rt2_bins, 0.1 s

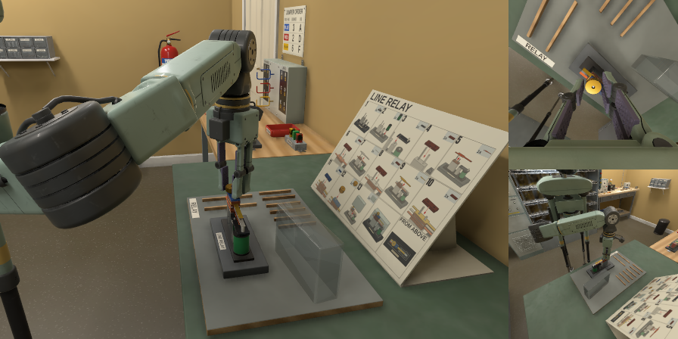R 621 143 978, -1 1 -100, 85 -53 -2, 30. Base. Camera 696 -510 1266, -5 93 -37, 100 5 1

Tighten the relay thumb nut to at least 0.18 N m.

0 127 127 128 128 127 174 190 128 128 128
